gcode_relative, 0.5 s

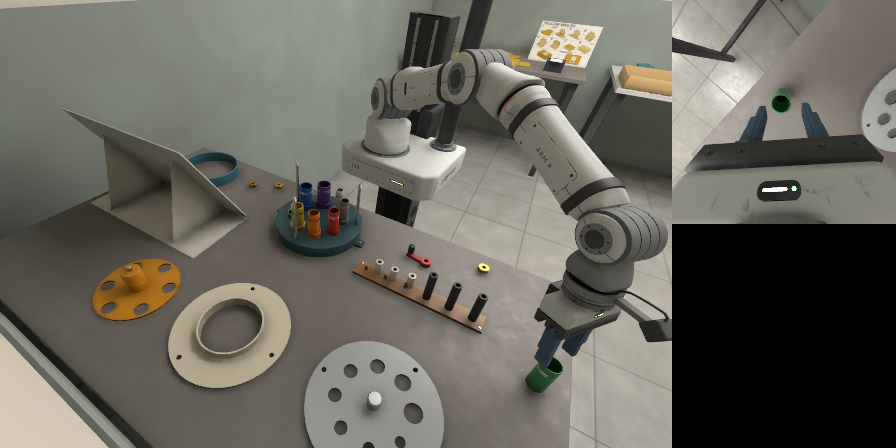R 541 597 103, 9 13 -99, 83 -56 1, 49. Base. Camera 989 458 578, -64 -44 -63, -60 80 5

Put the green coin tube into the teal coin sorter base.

G91 G1 X-0.5 Y3.4 Z-7.8 A0.1 B0.0 C0.5 S49.4
